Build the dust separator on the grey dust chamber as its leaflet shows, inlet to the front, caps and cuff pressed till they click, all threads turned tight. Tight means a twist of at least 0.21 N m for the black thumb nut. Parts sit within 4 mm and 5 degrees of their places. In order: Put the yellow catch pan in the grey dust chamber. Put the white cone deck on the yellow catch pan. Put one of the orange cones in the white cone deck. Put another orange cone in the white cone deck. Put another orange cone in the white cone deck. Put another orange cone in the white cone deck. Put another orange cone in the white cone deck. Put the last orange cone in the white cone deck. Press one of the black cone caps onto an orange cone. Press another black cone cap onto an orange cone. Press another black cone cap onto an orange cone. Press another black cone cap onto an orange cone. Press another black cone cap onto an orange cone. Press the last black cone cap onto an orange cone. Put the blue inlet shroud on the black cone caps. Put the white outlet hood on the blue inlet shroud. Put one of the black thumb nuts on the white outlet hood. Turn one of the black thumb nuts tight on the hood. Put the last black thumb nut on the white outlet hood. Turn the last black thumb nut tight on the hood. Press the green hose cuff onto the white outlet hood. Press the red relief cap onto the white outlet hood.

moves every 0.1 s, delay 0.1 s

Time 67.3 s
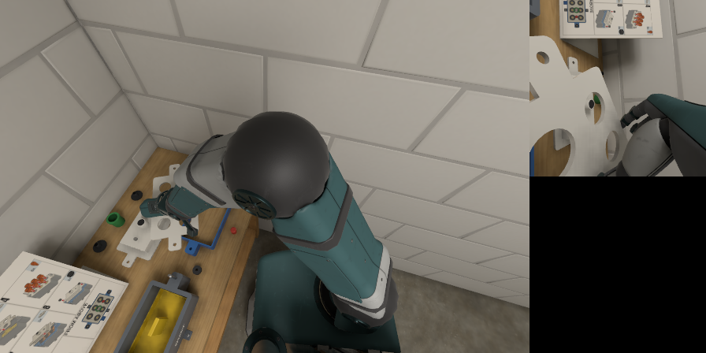C558 R420662326489583555402500481053t516501624i515592626m507545563e501546281 E504558

B500500448
R500499500 B500500455
B500500463
R500499499501500500500 B500500471
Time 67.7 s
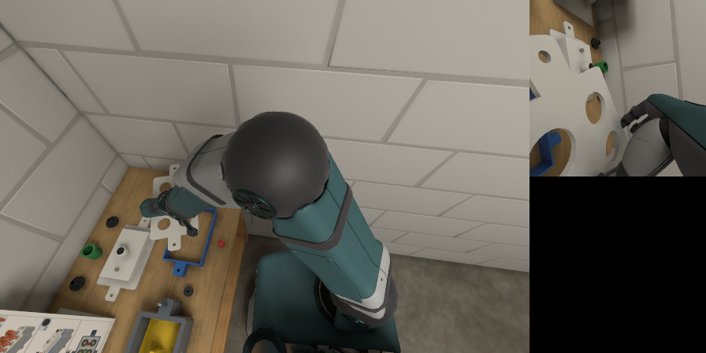C558 R420662326489583555402500481053t516501624i515592626m507545563e501546281 E504558

B500500479
B500500487
R500499500500500500500
B495500499
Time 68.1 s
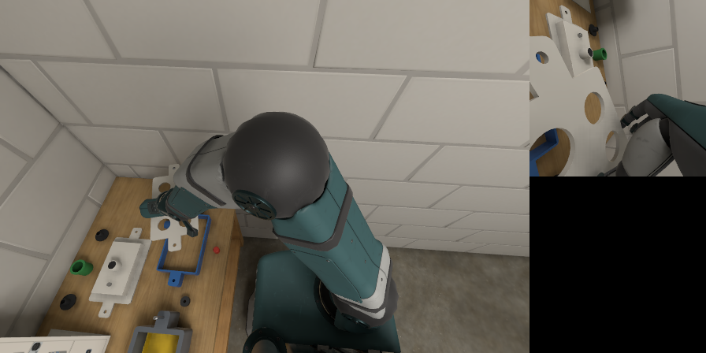C558 R420662325489582556402500480053t516501624i515592626m507545563e502546282 E504558

B487500501
Rt498514501 B477500501
B468500501
B459500500
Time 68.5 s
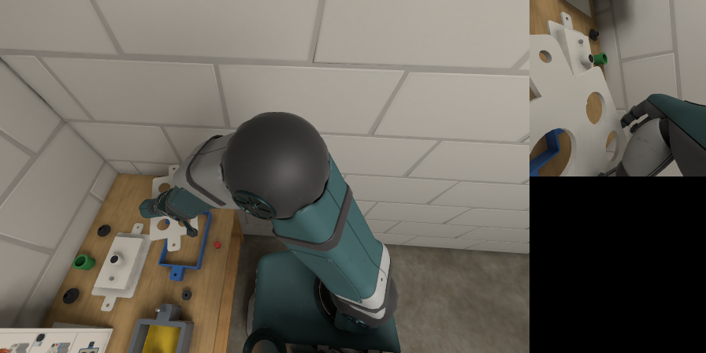C558 R420662325489582556402500480053t516501624i515592626m507545563e502546283 E504558

B451500500
B445500500
B439500501
B435500501
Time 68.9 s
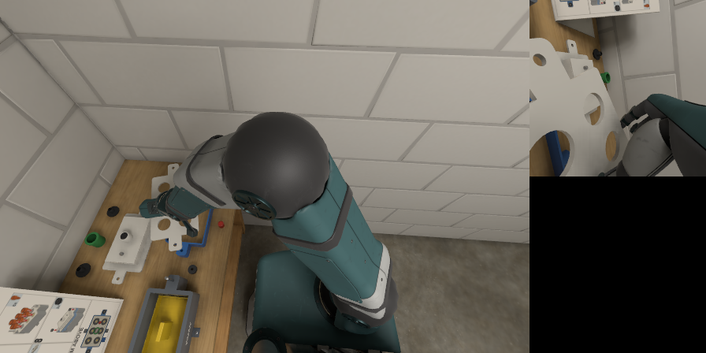C558 R420662325489582556402500480053t515501625i515592626m507545563e502546285 E504558

B430500500
B428500500
B427500500
B428500501
